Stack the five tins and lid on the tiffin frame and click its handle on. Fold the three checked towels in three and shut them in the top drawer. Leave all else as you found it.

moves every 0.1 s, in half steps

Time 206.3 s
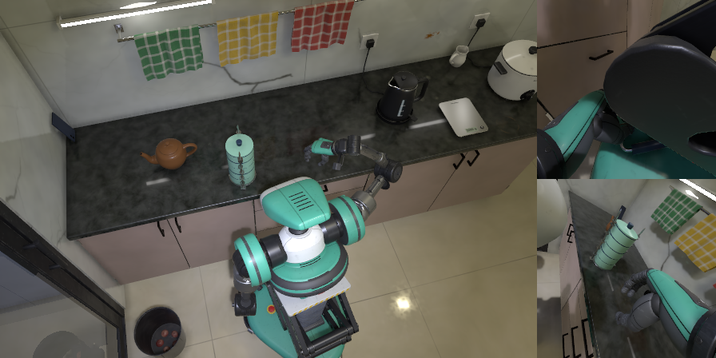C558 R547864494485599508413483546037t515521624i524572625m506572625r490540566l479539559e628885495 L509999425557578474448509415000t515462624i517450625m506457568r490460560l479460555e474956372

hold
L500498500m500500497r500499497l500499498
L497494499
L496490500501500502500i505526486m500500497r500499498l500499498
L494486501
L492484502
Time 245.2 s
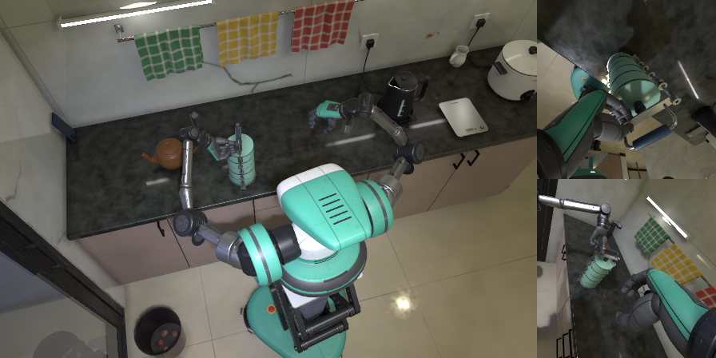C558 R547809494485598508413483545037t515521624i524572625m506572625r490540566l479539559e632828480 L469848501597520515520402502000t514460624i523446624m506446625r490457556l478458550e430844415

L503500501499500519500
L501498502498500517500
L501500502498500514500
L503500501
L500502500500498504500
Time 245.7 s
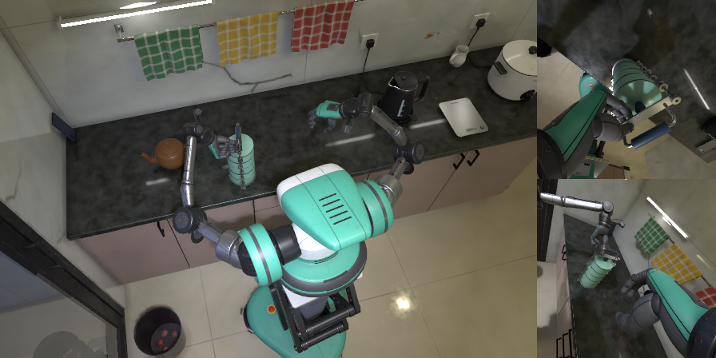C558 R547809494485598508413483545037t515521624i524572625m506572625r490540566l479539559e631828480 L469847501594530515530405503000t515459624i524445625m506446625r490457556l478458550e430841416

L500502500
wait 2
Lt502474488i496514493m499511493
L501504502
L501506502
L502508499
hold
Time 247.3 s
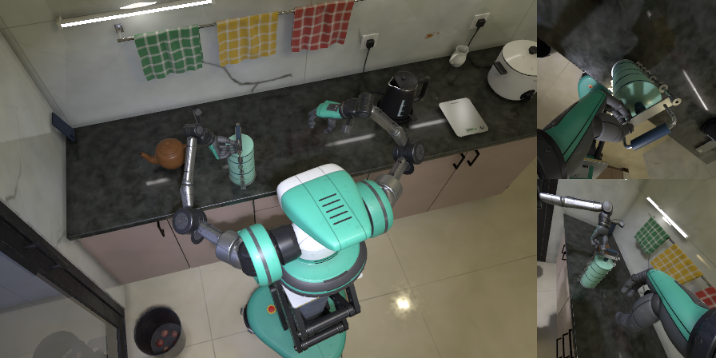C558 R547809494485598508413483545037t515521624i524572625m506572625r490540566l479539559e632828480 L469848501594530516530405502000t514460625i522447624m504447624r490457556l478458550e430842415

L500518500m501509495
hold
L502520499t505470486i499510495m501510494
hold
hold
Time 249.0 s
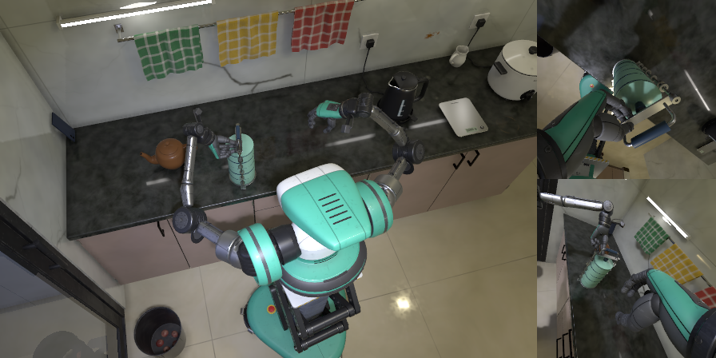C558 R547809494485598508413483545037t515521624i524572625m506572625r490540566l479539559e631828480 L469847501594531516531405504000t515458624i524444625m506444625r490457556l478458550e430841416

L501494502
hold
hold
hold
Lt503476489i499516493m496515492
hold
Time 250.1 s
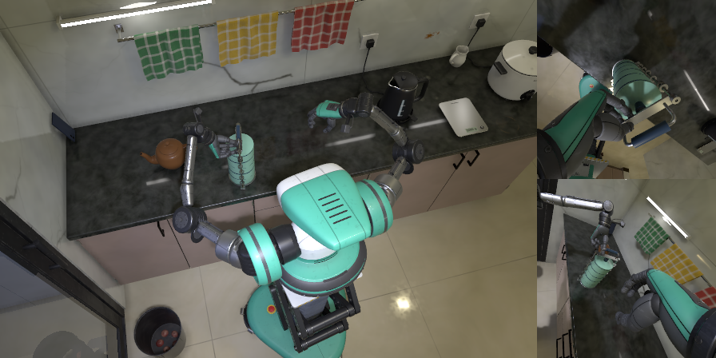C558 R547809495485598508413483545037t515521624i524572625m506572625r490540566l479539559e631828480 L469847501594531516531405503000t515458624i525444625m500445625r490457556l478458550e430841416

L500504500
hold
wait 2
Lt501482492i498513494m502513492
Lt500494498i499504499m501504498
Lt500501500i500499500m500499500
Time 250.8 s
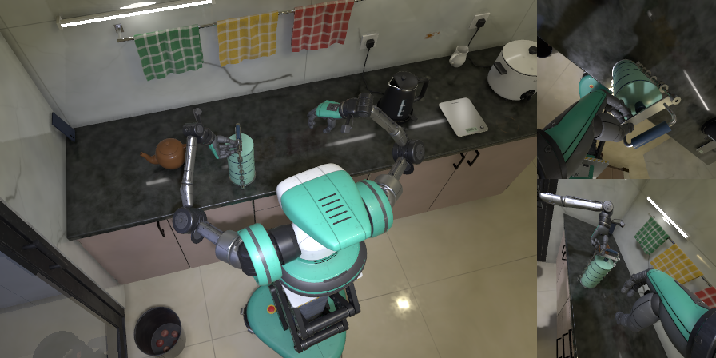C558 R547809494485598508413483545037t515521624i524572625m506572625r490540566l479539559e631828480 L469847501594531516531405503000t515459624i523444625m503445625r490457556l478458550e430841416

Li500498500
Lt500501500i500498500m499498500
Lt500502500i500498500m499498500
L502502499t500506500i500496500m500495500r500501501l500501501
Lt500507500i500497500m502496500r500501502l501503503
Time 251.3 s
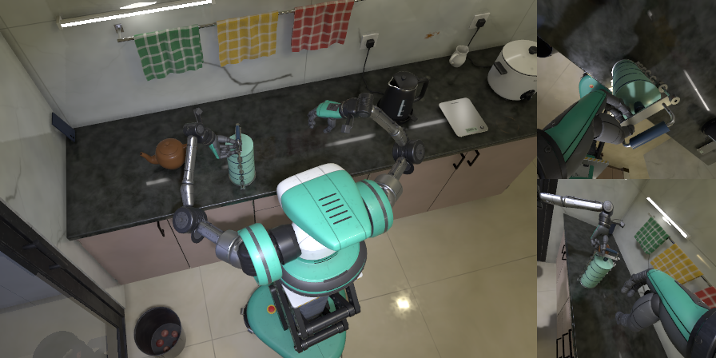C558 R547809495485598508413483545037t515521624i524572625m506572625r490540566l479539559e632828480 L470848501594531516531405503009t515464624i523440625m503440625r490458556l478459551e430841416

Li500499500m503499500r500501505l500501504
Lt500502500r500501504l501501503
Lm502501500r500501506l501501505
Li501500500m501500500r500501505l501501504
Lr500501504l500500504
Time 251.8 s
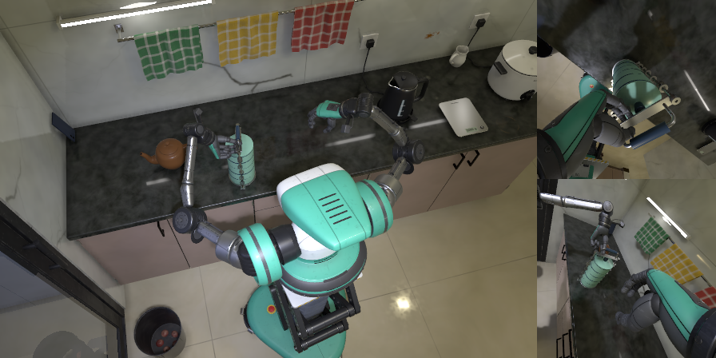C558 R547809494485598508413483545037t515521624i524572625m506572625r490540566l479539559e632828480 L470848501594531516531405504013t515467624i524439625m506440625r490460564l479461558e430841416

Lr500500502
hold
Lr500500501
L496500500
L491500500
L483498498
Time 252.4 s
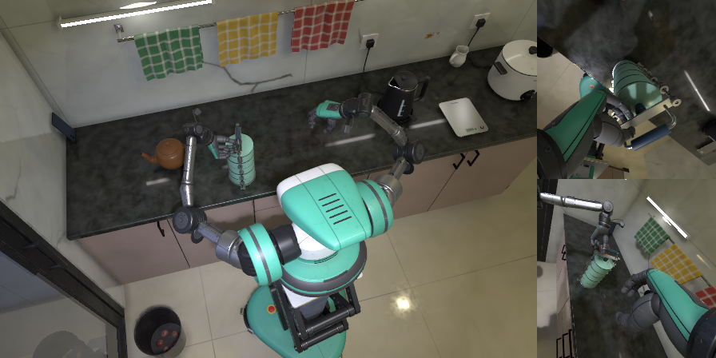C558 R547809494485598508413483545037t515521624i524572625m506572625r490540566l479539559e631828480 L468848501594531516531405504013t515467624i524439625m506439625r490460566l478461560e430841416

L478498498
L471496497
L467494497
L469486496
L471478497
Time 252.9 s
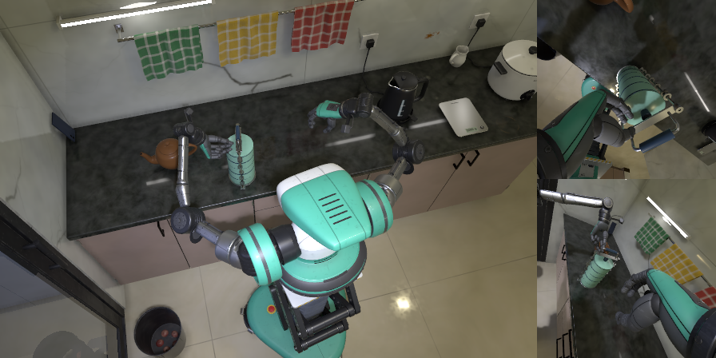C558 R547809494485598508413483545037t515521624i524572625m506572625r490540566l479539559e632828480 L460846500594531516531405503013t515467624i524439625m506439625r490460566l478461560e429839415

L474476498
L479478499e493472504
L484482499e490470498
L486486498e493480495
L490490498e496486502
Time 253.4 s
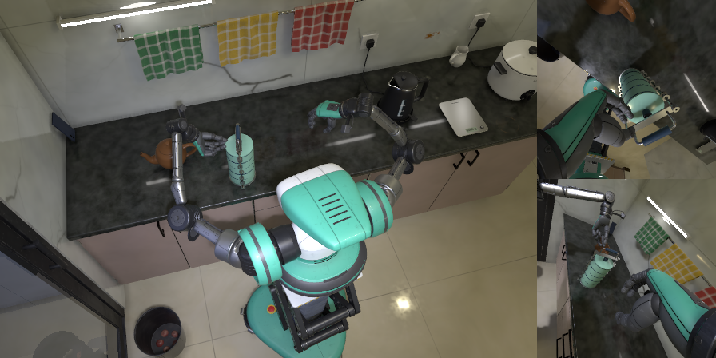C558 R547809494485598508413483545037t515521624i524572625m506572625r490540566l479539559e631828480 L455841500594531516531405504013t515467624i524439625m506439625r490460566l478461560e428834415

L493492499
hold
hold
hold
L495490496500502496500t500506500i500494500m500494500
L492478493500502491500t500511500i500489500m500489500
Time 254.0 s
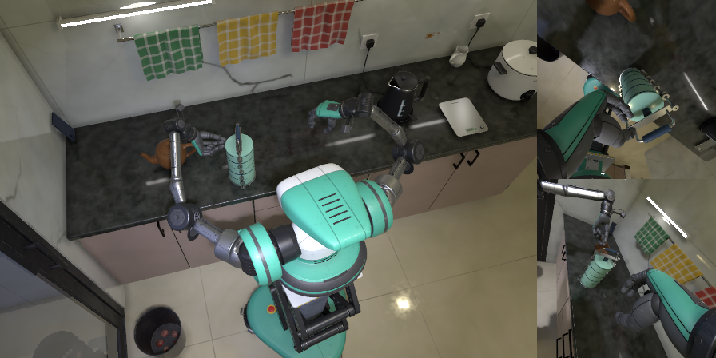C558 R547809494485598508413483545037t515521624i524572625m506572625r490540566l479539559e631828480 L454839500595529515529404503019t515470624i524436625m506436625r490460566l478461560e428832415

L486462489502500486500t500512500i500488500m500488500
L482450487502500478500e492478493
L482438482502500474500e491476491
L487430480502500470500
L500428478502500470500
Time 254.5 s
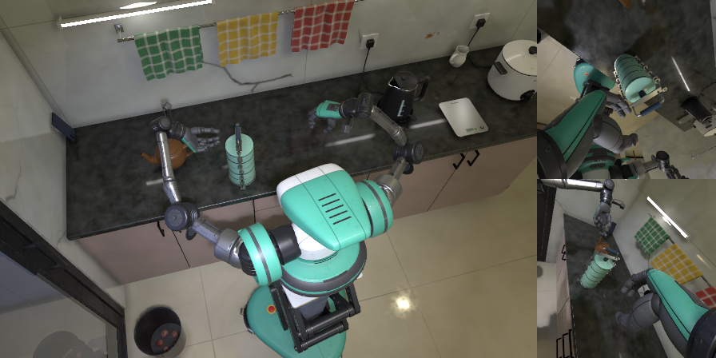C558 R547809494485598508413483545037t515521624i524572625m506572625r490540566l479539559e631828480 L450823496598507516507400502039t515480624i524426625m506426625r490460566l478461560e426828414

L511430478501500472500
L517440480501500477500
L514452484501502481500
L511466490502502486500
L506478495502500490500
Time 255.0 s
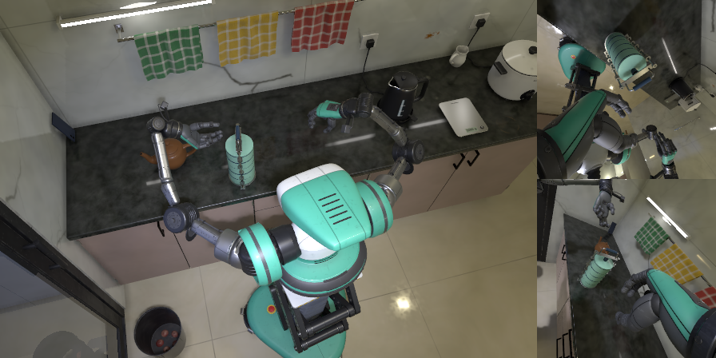C558 R547809494485598508413483545037t515521624i524572625m506572625r490540566l479539559e631828480 L454809492598490516489401500039t515480624i524426625m506426625r490460566l478461560e426828413

hold
L501498497
hold
hold
hold
B502495499
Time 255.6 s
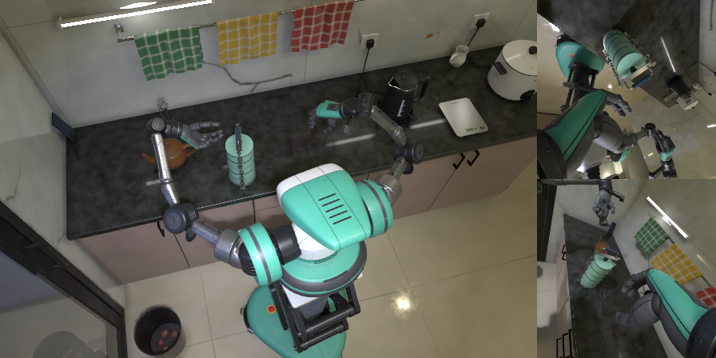C558 R547809494485598508413483545037t515521624i524572625m506572625r490540566l479539559e631828480 L454808491598488516488401500039t515480624i524426625m506426625r490460566l478461560e425829412

B505486496
B508476493
B510467491
B513458489
B516450487
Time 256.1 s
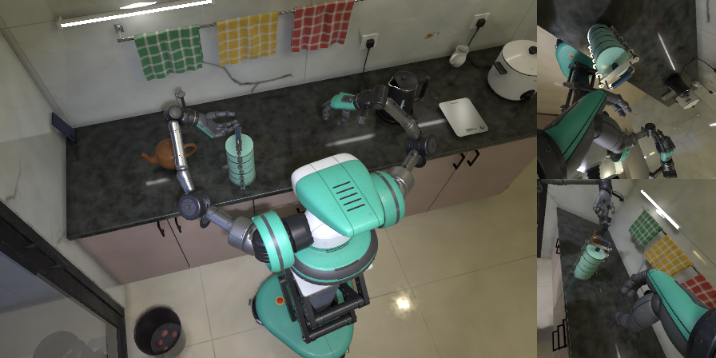C558 R563809506485598509414483548037t515521624i524572625m506572625r490540566l479539559e645828487 L470808506599488513488401500039t515480624i524426625m506426625r490460566l478461560e437829425

B518444485
B519440483
B520437482
B521435482
B521434483
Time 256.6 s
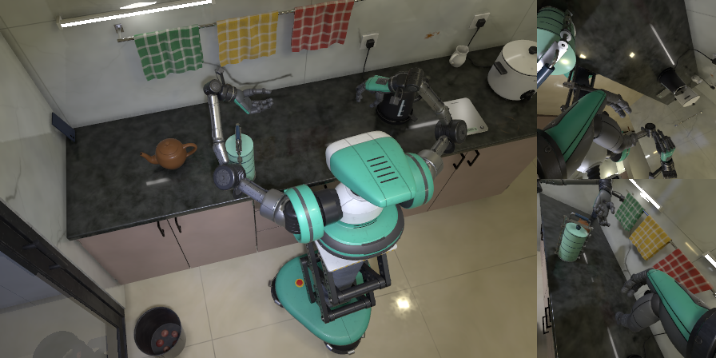C558 R597809527486598510417483554037t515521624i524572625m506572625r490540566l479539559e676828503 L504808533599488506488401501039t515480624i524426625m506426625r490460566l478461560e465829454

B520436483
B519440483
B517445485
R495498496500500500500 B515451487
B513459489
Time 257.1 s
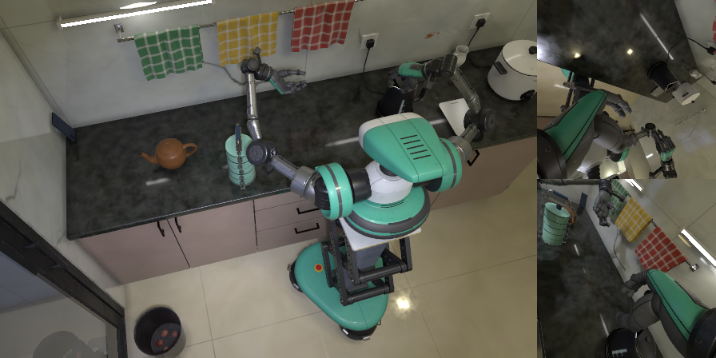C558 R629809544486598510421482558037t515521624i524572625m506572625r490540566l479539559e707828516 L537808555599489501489401502039t515480624i524426625m506426625r490460566l478461560e494829479

B511468491
B508477494
B504487496
hold
hold
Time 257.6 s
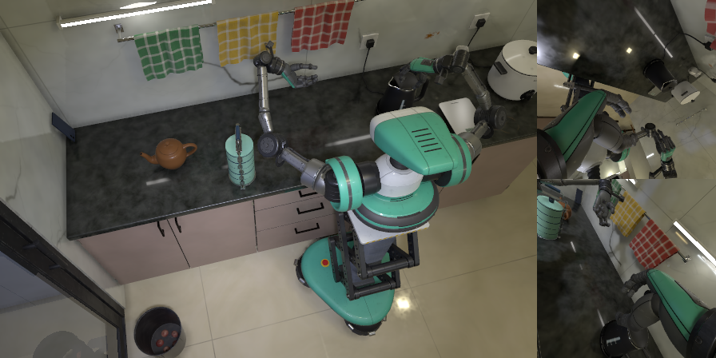C558 R638809549486598510421482559037t515521624i524572625m506572625r490540566l479539559e718828520 L546808561599489499489401502039t515480624i524426625m506426625r490460566l478461560e504829488

hold
hold
L505500504
hold
hold
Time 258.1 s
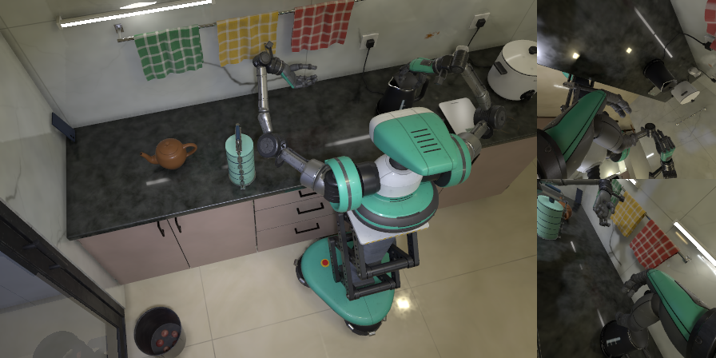C558 R638809549486598510421483559037t515521624i524572625m506572625r490540566l479539559e718828520 L546808561599489499489401502039t515480624i524426625m506426625r490460566l478461560e504829488

hold
R493500508504500498500i500501500m500501500 L499506503506500503500
R490504519509498495500 L500514509512502510500
R485508532514498493500i500501500 L501524515520504517500
R479510542517498489500 L501532520526506525500
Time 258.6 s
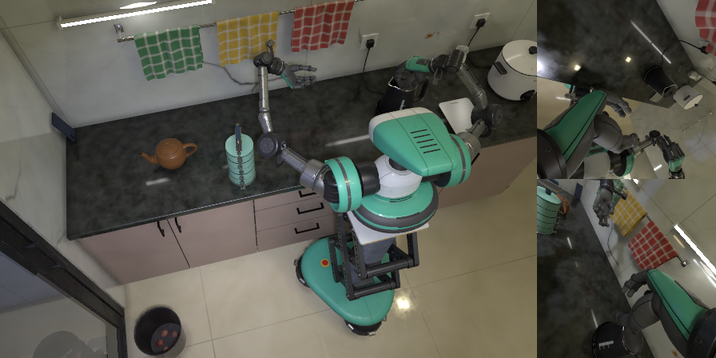C558 R635810554490598517420482557037t515521624i524573625m506573625r490540566l479539559e716828522 L545812563600498496497400491039t515480624i524426625m506426625r490460566l478461560e504829488

R471514553522496486500 L500542522534508532500
R468518560527494482500 L498548526540512538500
R468520560529494478500 L493550526541518544500
R470522559528494476500 L493548526540522547500
R472522555527494475500 L492548524537526546500
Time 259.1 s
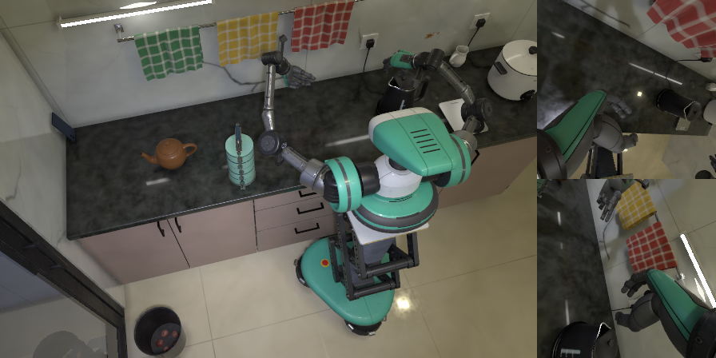C558 R627815570507592539414486549038t515521624i524573625m506573625r490540566l479539559e708829528 L543827569592538486528415455039t515480624i524426625m506426625r490460566l478461560e505828489

R473522552527494475500 L490546521536528547500
R474522550526494473500 L488544520534530548500
R476522544525492471500 L487542518531532547500
R478522541524492472500 L486538516528534549500
R480522540524492472500 L486534516526536550500
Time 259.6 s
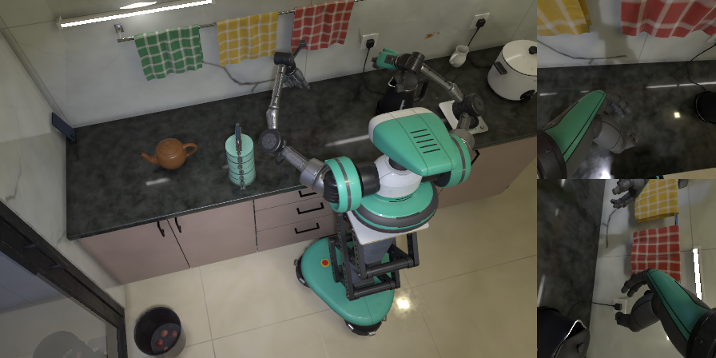C558 R621821583526576559409499541038t515521624i524573625m506573625r490540566l479539559e700828533 L538840574560577479539448424039t515480624i524426625m506426625r490460566l478461560e505827490

R482520539523492470500 L484532517521538550500e500490500
R481520537523492470500 L483532515519538549500e500492500
R481520533521492471500 L483528515516538548500e500492500
R482520530520492469500 L483524515514538549500
R482520530520492469500 L484522513512540550500
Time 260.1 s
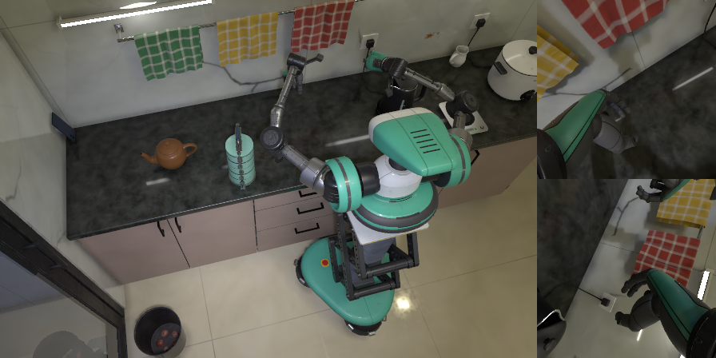C558 R617825593539554575408518536038t515521624i524573625m506573625r490540566l479539559e695828535 L532849579511597479524476406039t515480624i524426625m506426625r490460566l478461560e506825490

R483518529520490469500 L485518515512540550500
R484518526518490470500 L485518515508540550500
R483518524518492470500 L485516515506540551500
R482518523518492470500 L485512515504540552500
R484518522519490467500e487492505 L487510514504540552500
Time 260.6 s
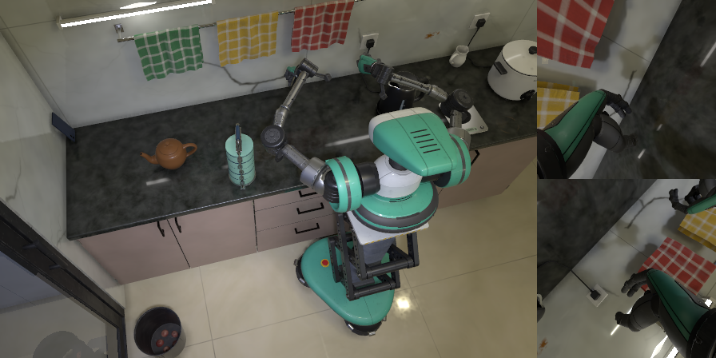C558 R612829600545528585413537533038t515521624i524573625m506573625r490540566l479539559e690828537 L526853583459591490495487401039t515480624i524426625m506426625r490460566l478461560e506824491

R483516520517490468500 L489506514502540551500
R483516520517490468500 L489504514500538552500
R482516518517490468500 L492504515498538553500
R484516517517490468500 L494504514498536553500e499490498
R483514515517492468500 L497500515496536554500
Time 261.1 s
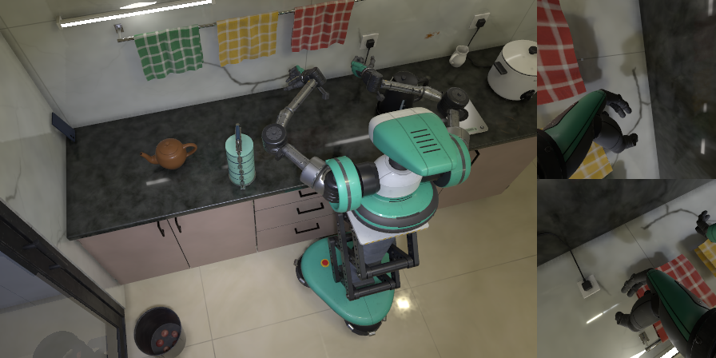C558 R608833606541500591425556534038t515521624i524573625m506573625r490540566l479539559e686827538 L522853588421561511469476408039t515480624i524426625m506426625r490460566l478461560e506823491

R483514515517492468500 L498496514497536556500
R482516514517490468500 L500498513496534556500
R481514512517490468500 L502496512495534555500
R481514512516490469500 L506494512495532555500
R480514510516490469500 L507494514494530557500
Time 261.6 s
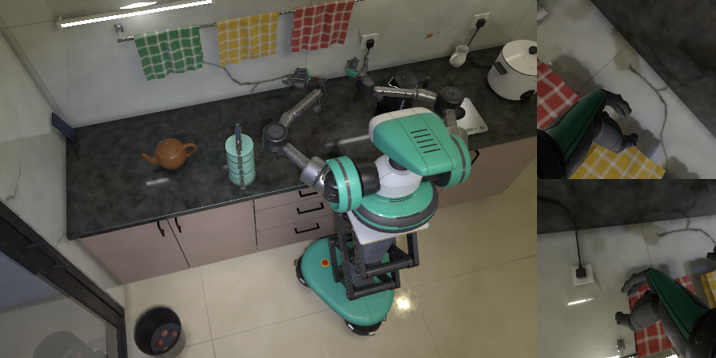C558 R602836609530475592440570538038t515521624i524573625m506573625r490540566l479539559e682827539 L522850593408516536460453421039t515480624i524426625m506426625r490460566l478461560e506822491

R480514508517492468500 L512494514494530557500e505488504
R480514508517492468500 L513492511494530557500e500488500
R479514507517490468500 L516492510495528559500e499490498
R480512506517490468500 L518492509495526559500e504490503
R480512506517492468500 L523490509496524561500e503486501
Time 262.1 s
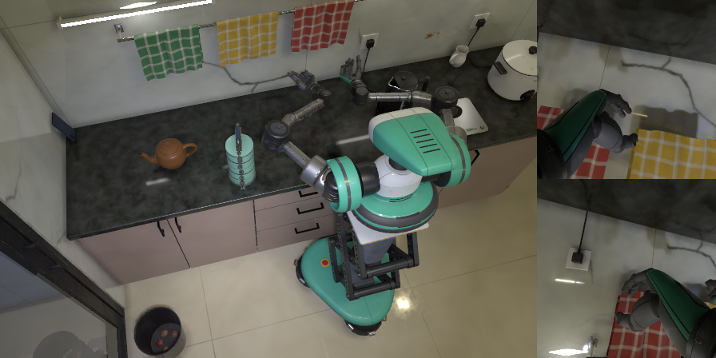C558 R596839611512454588459578547038t515521624i524573625m506573625r490540566l479539559e678827540 L527846597425472559474429434039t515480624i524426625m506426625r490460566l478461560e507819492

R479514504517492468500 L524492508497524560500
R477514503517490468500 L527494509497524560500
R477514503517492468500 L528496506497522560500
R479512499517492471500 L529496503497518556500
R482510500515492477500e488494502 L526496502498516548500
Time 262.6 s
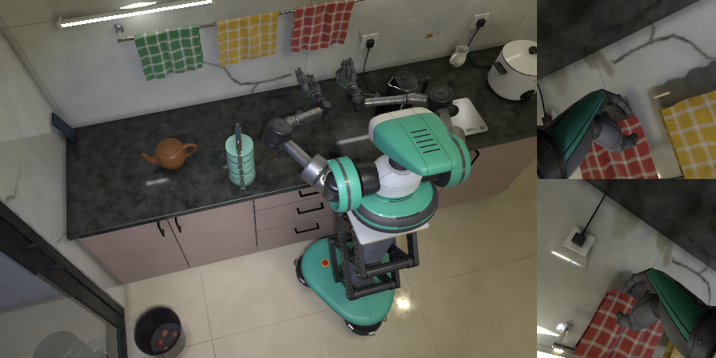C558 R589842612490440579477579557038t515521624i524573625m506573625r490540566l479539559e674828541 L535844599462443572503421439039t515480624i524426625m506426625r490460566l478461560e508817492

R487508500512494480500 L522496500501512540500
R488508499510496484500 L518498500502510530500e507488505
R492506497506498490500 L513498500502506521500e507490505
R495502498503498494500 L509498500500504513500
L504498498499502507500
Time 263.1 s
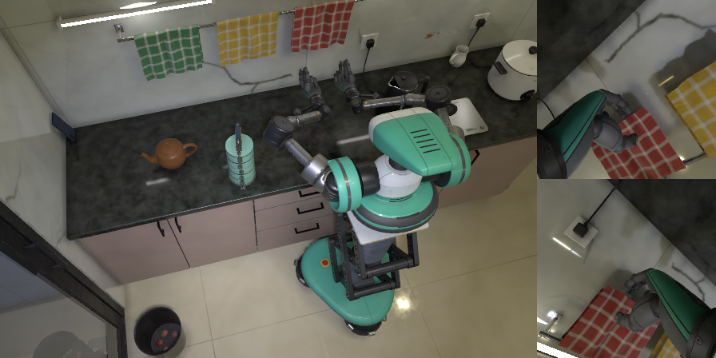C558 R586843611481436574484577562038t515521624i524573625m506573625r490540566l479539559e672827541 L540843599481436574516423438039t515480624i524426625m506426625r490460566l478461560e510815493

hold
hold
hold
R497500511503500501500 L498500513502500499500
R492502524505500502500 L493502526504500500500
R488504542507500501500 L490504541507500501500
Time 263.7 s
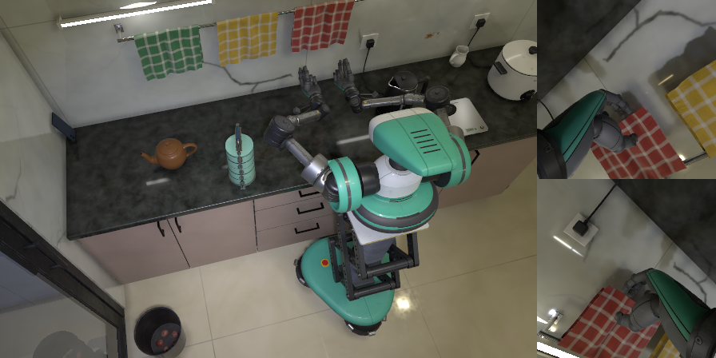C558 R585843613481434573483575564038t515521624i524573625m506573625r490540566l479539559e670828541 L539843602481434573516424436039t515480624i524426625m506426625r490460566l478461560e511816494

R486504555508500503500 L487504554508500503500
R482504561511500503500 L486504564510500502500
R480504562511500503500 L484504565511500503500
R482502557510500502500 L488504558508500503500
R485502549507500501500 L489504548507500501500e540520524
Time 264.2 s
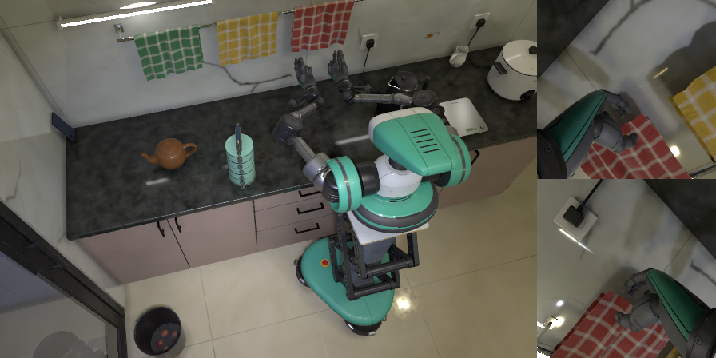C558 R581844629483427566482569571038t515521624i524573625m506573625r490540566l479539559e658833540 L536844617483428567518431430039t515480624i524426625m506426625r490460566l478461560e520823502

R490502532 L492502533505500502500
R494500519503498501500 L495500521
R498498510 L498500510500500500500
hold
hold
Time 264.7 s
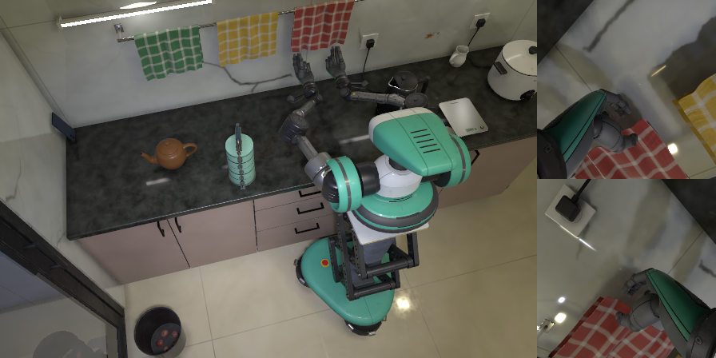C558 R579845634483425564481567572038t515521624i524573625m506573625r490540566l479539559e652835539 L534845623483426565518433428039t515480624i524426625m506426625r490460566l478461560e525826505

hold
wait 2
R501498502 L499498503
R501498506 L498498505
R501498511 L501496511
R501498515 L503496514
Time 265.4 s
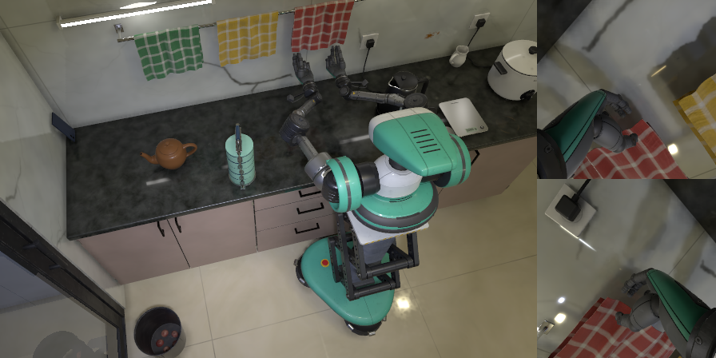C558 R579844635483425564481567572038t515521624i524573625m506573625r490540566l479539559e651835539 L534844624483426565519433428039t515480624i524426625m506426625r490460566l478461560e526826505

R500496518 L502494517
R502492521 L500490518
R503486519 L501482515
R502480512 L500478509
R500476504 L500474504
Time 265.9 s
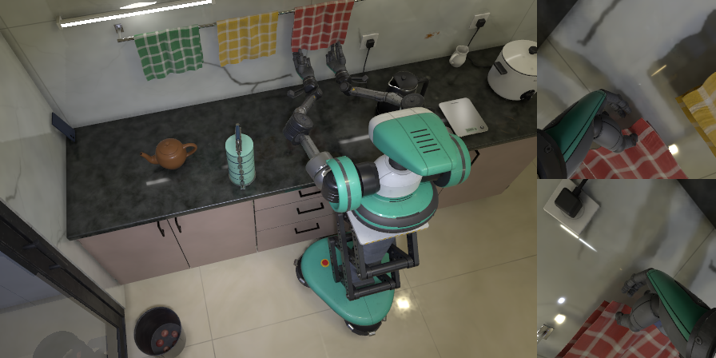C558 R579842640483425565481567572038t515521624i524573625m506573625r490540566l479539559e648835538 L535841628483426565518433428039t515480624i524426625m506426625r490460566l478461560e529826507

R500472500 L499472498
R501474493e510478506 L502476490
R504478487500502500500 L503480485
R506486481 L505484479
R506490477 L506490477
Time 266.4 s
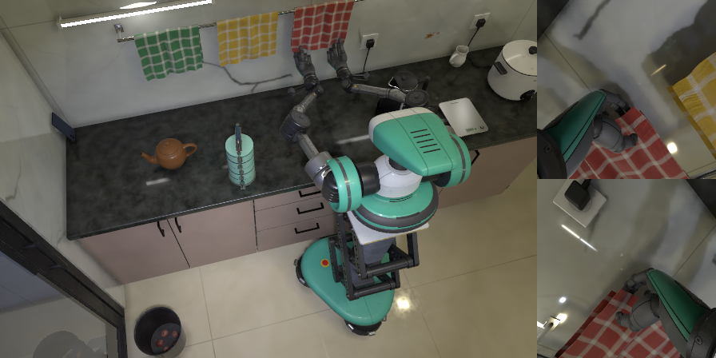C558 R580836638484426565482567572038t515521624i524573625m506573625r490540566l479539559e652830539 L535836626483426565518433428039t515480624i524426625m506426625r490460566l478461560e525822505

R505490479500500500500 L505490479
R504486482 L503488485501500502500
R504486487 L503488489
R503488492 L503488492
R503492496 L502490495
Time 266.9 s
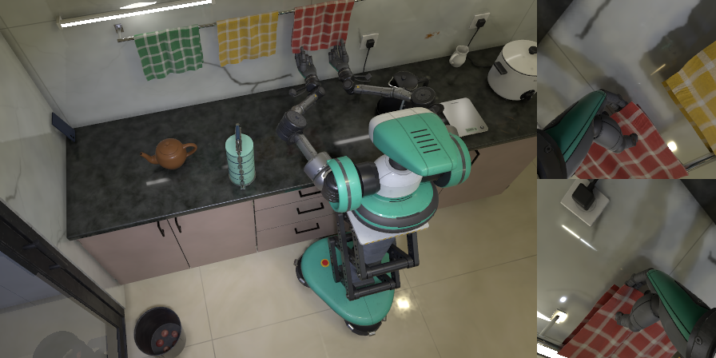C558 R581833634484426565482567572038t515521624i524573625m506573625r490540566l479539559e657828540 L536833622483426565519433428039t515480624i524426625m506426625r490460566l478461560e522819503

R500494496 L501494497
hold
hold
hold
hold
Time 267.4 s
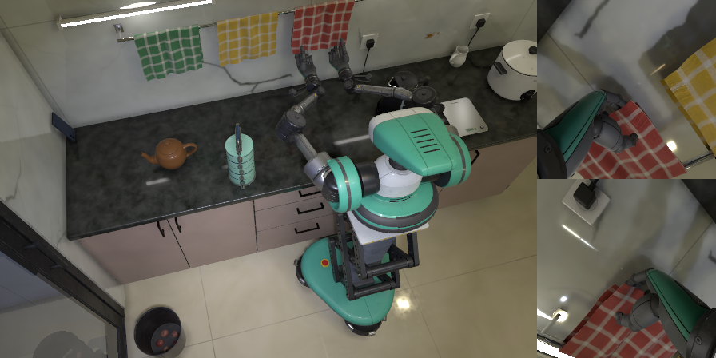C558 R581832633484426565482567572038t515521624i524573625m506573625r490540566l479539559e657827540 L536832622483426565519433428039t515480624i524426625m506426625r490460566l478461560e522819503

L502500499
L504500498
hold
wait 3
Rt500505500i500495500m500495500 Lt500494500i500505500m500505500
hold
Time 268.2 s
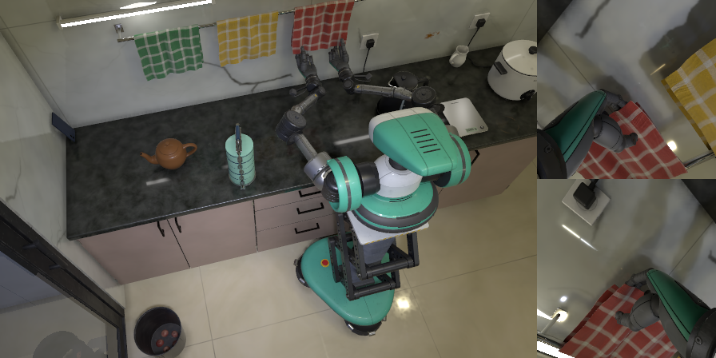C558 R581833633484426565482567572032t515523624i524570625m506571625r490540566l479539559e657827540 L537832621483426565519433428034t515477625i524429625m506429625r490460566l478461560e522819503

Rt500505500i500495500m500495500 Lt500494500i500505500m500505500
Rt500504500i500495500m500495500 Lt500495500i500505500m500505500
Rt500504500i500495500m500495500 Lt500496500i500505500m500505500
Rt500504500i500495500m500495500 Lt500496500i500505500m500505500
Rt500504500i500495500m500495500 Lt500496500i500505500m500505500
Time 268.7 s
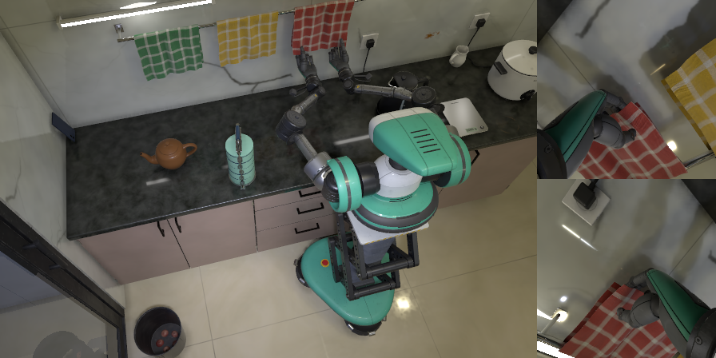C558 R581833633484426565482567572018t515530624i524563626m506563626r490540566l479539559e657827540 L537832621483426565519433428019t515470625i524436625m506436625r490460566l478461560e522819503

Rt500504500i500495500m500495500 Lt500496500i500505500m500505500
Rt500504500i500495500m500494500 Lt500495500i500505500m500505500
Rt500505500i500494500m500494500 Lt500495500i500505500m500505500
Rt500505500i500494500m500494500 Lt500495500i500505500m500505500
Rt500505500i500494500m500494500 Lt500495500i500505500m500505500
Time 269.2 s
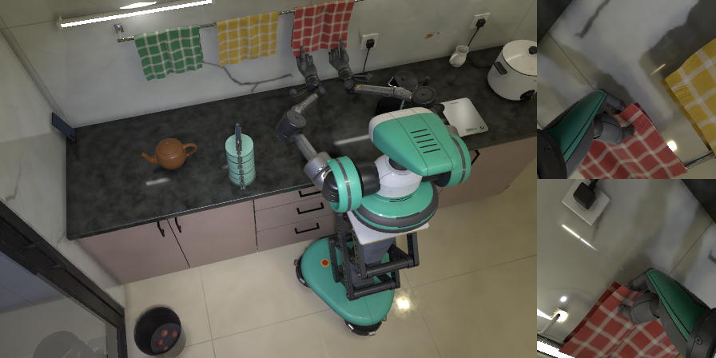C558 R581833633484426565482567572002t515537625i524554626m506554626r490540566l479539559e657827540 L537832621483426565519433428004t515463625i524444626m506444625r490460566l478461560e522819503

Rt500505500i500494500m500494500 Lt500495500i499506500m500505500
Rt500505500i500494499m500494500 Lt500495500i499506500m500505500
Rt500506500i499495498m500495499 Lt500494500i500506499m500505500
Rt500508499 Lt500493499i500506498m500506499
Rt501513495i498493497m499493496r500500499 Lt501494499i499503499m500503499
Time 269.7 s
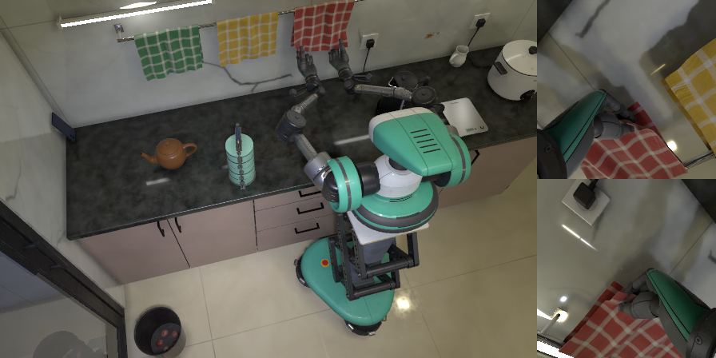C558 R581833633484426565482567572000t515539626i525551626m507550627r490540566l479539559e657827540 L537832621483426565519433428000t514461626i525450626m506448627r490460566l478461560e522819503

Rt502524490i496488495m498488493r500500497l500500497 Lt502484494i497507497m499508495r500500498l501500499
Rt504532484i494484493m498484490 Lt503474489i496512495m498513492r500500497l501500497
Rr500500497 Lt505468484i495516493m498516490r500500497
Rt503531485r500500497l501501498 Lr500500497l501500497
Rl501501498 Lt506471486r500500497
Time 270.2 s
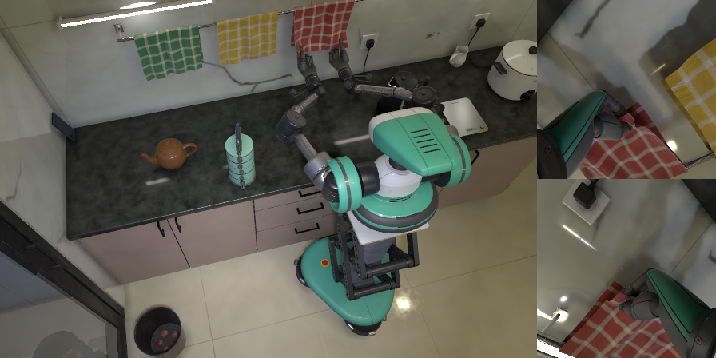C558 R581833633484426565482567572000t514540625i525548625m506549626r490540562l479540556e657827540 L537832621483426565519433428000t513457624i522452625m506449626r490460562l479461556e522819503

Rr500500497l501501498 Lr500500497l500500498
Rl500500498 Lr500500497l500500498
Rr500501497l500500498 Ll500500498
Rl500500498 Lr500499497l500499498
Rr500501498l500501498 Ll500499498
Rr500501498
Lr499499499l500499499
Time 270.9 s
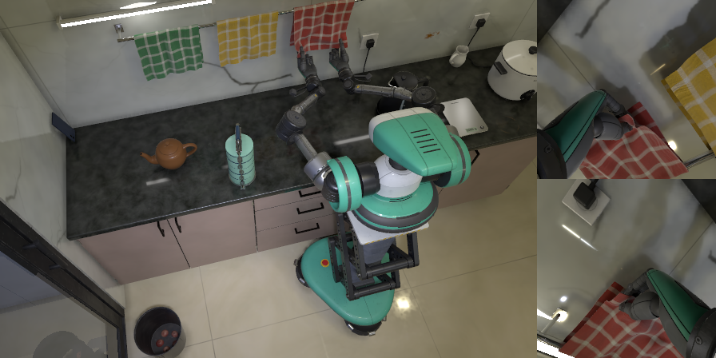C558 R581833633484426565482567572000t514540625i525548625m506549626r490541557l478541551e657827540 L537832621483426565519433428000t513457624i522452625m507449626r490459557l479460552e522819503

Rr500501499
Rr500502499 Lr500499499l500499499
R502496495 L501496493r500498499e498486496
R505494484497500499500 L503494485499500498500e492484493
R509490473 L507488474497500499500
R513486464496500500500 L510484463497500499500
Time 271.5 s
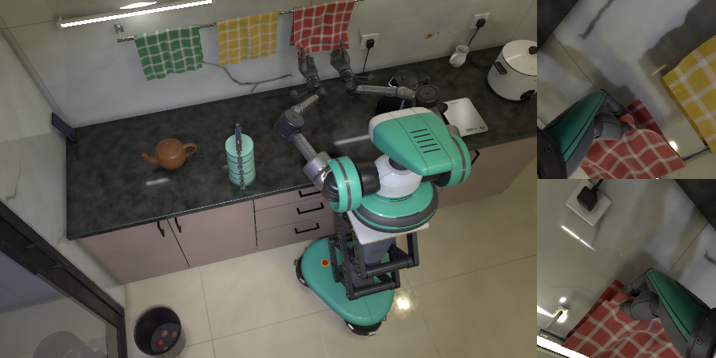C558 R582831630483427566482568571000t514540625i525548625m506549626r490543556l478541551e661826541 L538831617483427566518432429000t513457624i522452625m507449626r490457556l478458551e520816501

R515482451495500498500 L513480451495500498500
R518478443495500498500 L514476441495500498500
R520474438493500499500 L517474437495500498500
R521470437492500497500e547468496 L517470437492500497500e471466466
R521464440492500497500e542464494 L516464440492500497500e475462466
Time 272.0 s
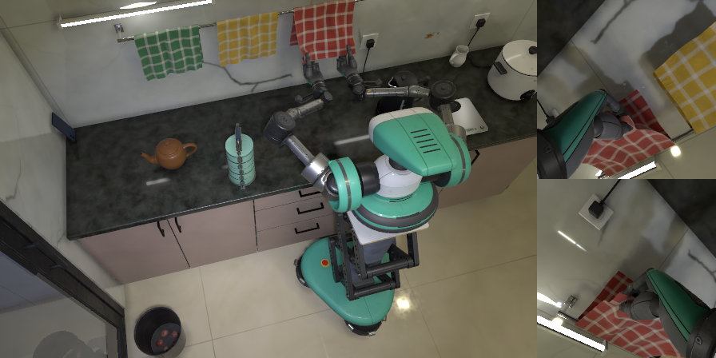C558 R587825614481432571483573566000t514540625i525548625m506549626r490543556l478541551e673820541 L542825602482432571517427434000t513457624i522452625m507449626r490457556l478458551e511809493

R520458442495500498500 L517458442495500498500
R520452447495500498500 L518452448495500498500
R521446453493500499500 L516446453495500498500
R521444458493500499500 L515442459495500498500
R521440462495500498500 L515438460495498498500
